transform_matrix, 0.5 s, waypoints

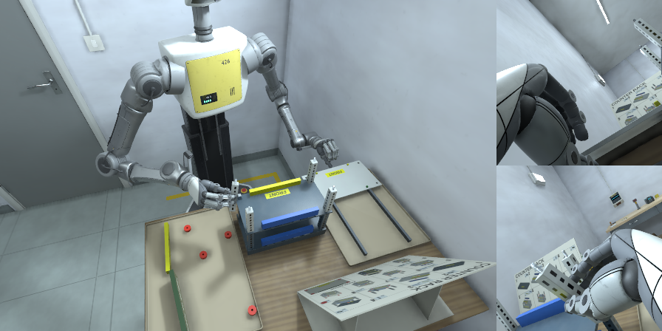R 515 -157 213, 51 83 -24, 85 -45 28, 15, tips 16 39 136, 27 70 137, 8 70 138, -11 44 72. L 449 387 45, 95 -19 -26, -25 5 -97, 15, tips 12 -8 134, 21 -39 116, 5 -41 113, -11 -41 115. Base. Camera 1001 -354 871, -62 34 -71, 50 87 -2
right matrix: -0.130 0.849 0.512 0.515 0.345 -0.446 0.826 -0.157 0.930 0.284 -0.235 0.213; gripper: 0.015; thumb: 0.016 0.039 0.136; index: 0.027 0.070 0.137; middle: 0.008 0.070 0.138; ring: -0.011 0.044 0.072
left matrix: -0.195 -0.254 0.947 0.449 -0.981 0.050 -0.189 0.387 0.001 -0.966 -0.259 0.045; gripper: 0.015; thumb: 0.012 -0.008 0.134; index: 0.021 -0.039 0.116; middle: 0.005 -0.041 0.113; ring: -0.011 -0.041 0.115
base: 0.000 0.000 0.000

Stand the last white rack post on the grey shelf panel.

right matrix: -0.017 0.954 0.298 0.489 0.123 -0.294 0.948 -0.126 0.992 0.053 -0.112 0.229; gripper: 0.001; thumb: 0.020 0.059 0.129; index: 0.026 0.061 0.134; middle: 0.007 0.061 0.135; ring: -0.012 0.043 0.071
left matrix: -0.195 -0.254 0.947 0.449 -0.981 0.050 -0.189 0.388 0.000 -0.966 -0.259 0.045; thumb: 0.012 -0.009 0.134; middle: 0.005 -0.040 0.113; ring: -0.011 -0.041 0.114
